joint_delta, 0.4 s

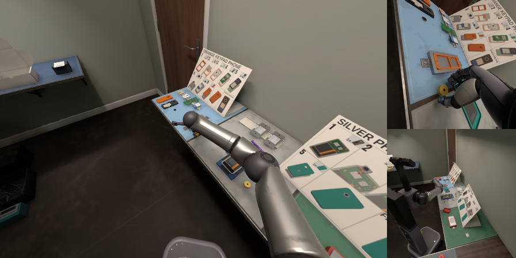R joints 76 4 96 62 -140 -77 75, 623 73 32, 0 0 -100, 98 -22 0, 38, tips 13 14 105, 18 65 105, 3 65 106, -10 65 102. Torso joints 715. Base. Camera 130 12 587, 67 10 -73, 15 -99 0

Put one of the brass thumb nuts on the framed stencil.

R488497486489494519509501i500500499m500500500r500500500 B500500500
